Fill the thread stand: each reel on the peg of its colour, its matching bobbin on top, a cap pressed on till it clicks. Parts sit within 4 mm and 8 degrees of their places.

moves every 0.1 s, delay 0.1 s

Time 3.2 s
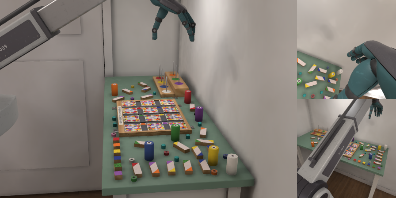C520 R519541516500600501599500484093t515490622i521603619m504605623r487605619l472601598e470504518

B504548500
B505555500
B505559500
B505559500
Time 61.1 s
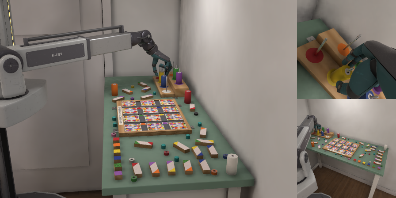C520 R517620696500600500594500535040t515520622i524575623m506575623r492529570l483531562e473571665

Rm501500500r499501506
Rl500501506
Rr500500502l500501502
Rl500501502
Rl500501502
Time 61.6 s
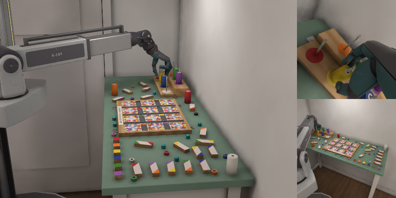C520 R517620696500600500594500535041t515520622i524575623m507575622r491531578l482532569e473571665

hold
R501494499t500499500i500501500
R501484499
R501474494
R501466487500501500500
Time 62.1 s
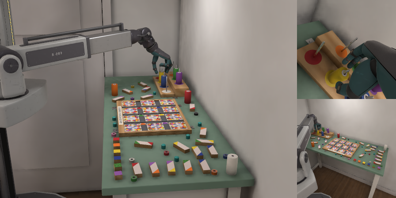C520 R517616696500600500594500535042t515519622i524576623m507575622r491531578l482532570e474568665

R502469474500502500500
R503480459500502500500
R503491451500502500500
R503497448500503500500
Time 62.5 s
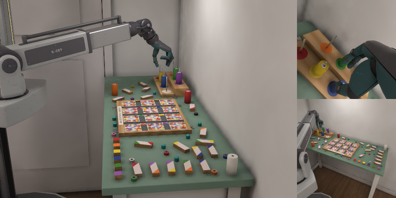C520 R518604679500600500595500532042t515519622i524576623m507575622r491531578l482532570e473558651

R504500448500503500500
R505501448500503500500
R505501448499503500500
R504501449499503501500
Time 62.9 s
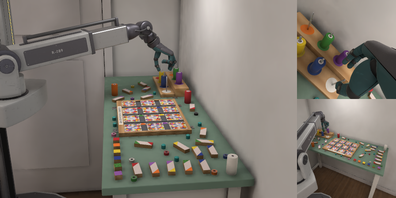C520 R519605659500600501596499528042t515519622i524576623m507575622r491531578l482532570e472558636

R505501448500504501500
R506501448500504500500
R506502448499503500500
R506502447499503500500
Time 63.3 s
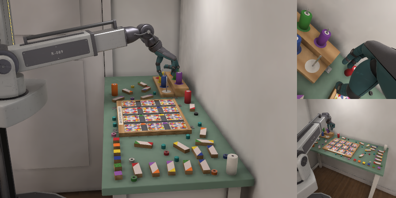C520 R521605636500600500597500523042t515519622i524576623m507575622r491531578l482532570e473559618

R506502448500503500500
R507501449500503500500
R508501449499504500500
R508502448499504500500
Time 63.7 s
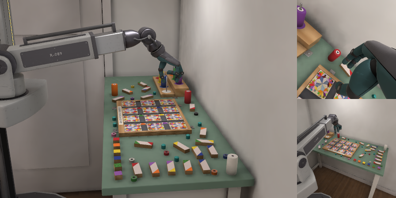C520 R524606614500600501598500519042t515519622i524576623m507575622r491531578l482532570e474560600

R509502448500503500500
R510502448500503500500
R510502448499504500500
R510502449499504500500
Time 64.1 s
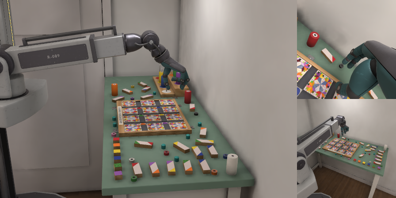C520 R529607588500600500599500513042t515519622i524576623m507575622r491531578l482532570e477560578

R511502449500503500500
R512502449500503500500
R512502449499504500500
R513502450499504500500
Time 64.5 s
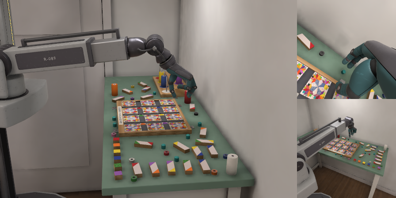C520 R533608568500600501600500509042t515519622i524576623m507575622r491531578l482532570e481561565

R513502450500503500500
R513501449500503500500
R514501450499503500500
R515502451499503500500
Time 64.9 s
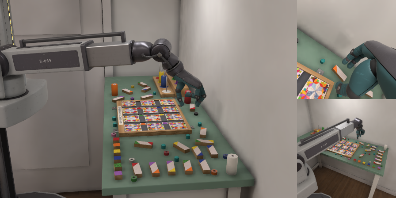C520 R539608546500600501600500504042t515519622i524576623m507575622r491531578l482532570e486561547

R515502451500503500500
R515502450500504500500
R515502450499504499500
R515502451499503499500
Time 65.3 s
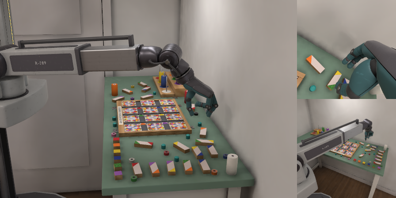C520 R547609521500600500600500498042t515519622i524576623m507575622r491531578l482532570e495562525

R516502451499503500500
R516502451500503500500
R516502451500503500500
R516502451499503500500
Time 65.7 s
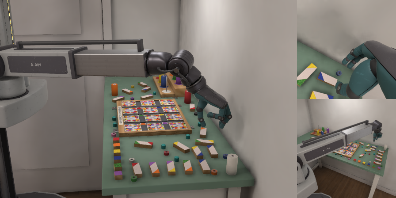C520 R553610502500600501600500494042t515519622i524576623m507575622r491531578l482532570e501562511

R516503451499503500500
R516504453500503499500
R514506459500503499500
R510509469
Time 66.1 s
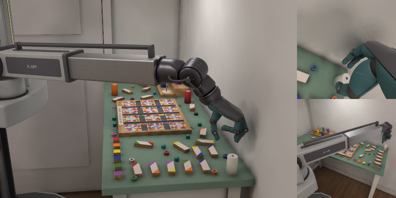C520 R561612479500600501599500489042t515519622i524576623m507575622r491531578l482532570e510564489

R506509482499501500500
R502504493
hold
R500500500
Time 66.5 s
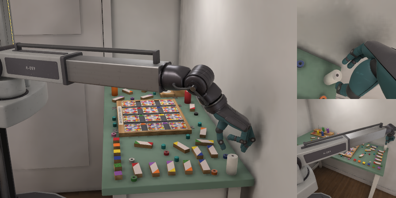C520 R562614474500600500599500489042t515519622i524576623m507575622r491531578l482532570e512566485

hold
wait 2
R500499501
hold
hold
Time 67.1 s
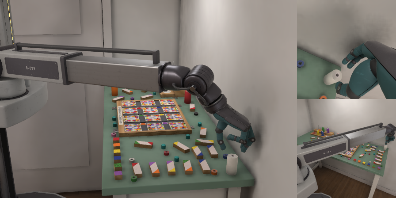C520 R562614474500600500599500488042t515519622i524576623m507575622r491531578l482532570e512566485

R500500500
hold
R500501500
R500508501
R500515501
R500518500
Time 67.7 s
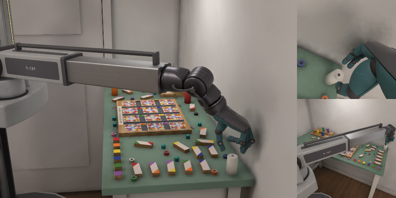C520 R562617475500600500599500488042t515519622i524576623m507575622r491531578l482532570e512567486

R500517500
R500514500
R500509500
R500505500
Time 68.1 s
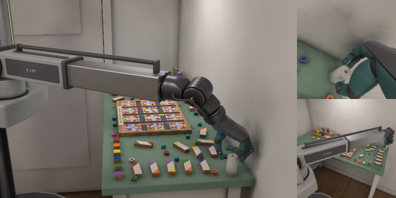C520 R562623475500600500599500489042t515519622i524576623m507575622r491531578l482532570e512574486

hold
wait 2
Rt500504500i500497500m500497500
Rt500507500i500494500m500494500
Rt500510500i500491500m500491500
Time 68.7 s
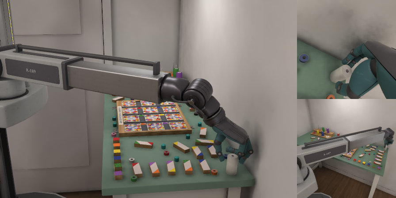C520 R562624475500600500599500489037t515522622i524574623m507573623r491531578l482532570e512575486

Rt500504500i500496500m500496500
Rt500504500i500496500m500496500
Rt500502499i499499500m500499500
Rt501509497i499496499m500496498r500499497l501500498
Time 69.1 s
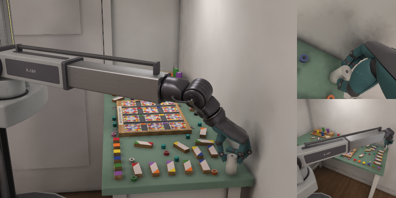C520 R562624475500600500599500488027t515526622i524569623m507568623r491531578l482532570e512575486

Rt501512496i499494499m499494498r500499496l501499496
Rl502499496
Rt501512497i499493499m500494498r500499496l502499496
Rm500494498r500499496l502500496
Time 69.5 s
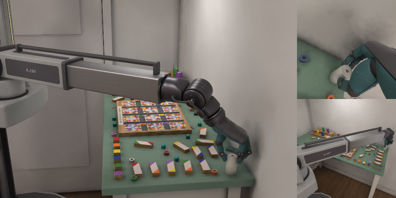C520 R562624475500600500599500488025t515528621i524568623m506567622r491530575l483531566e512575486

Rm500493498r500499496l501499496
Rt501513496i499493498r500499496l501499496
R500495500i499492498r500499496l500499496
R500488501t501514496r500499496
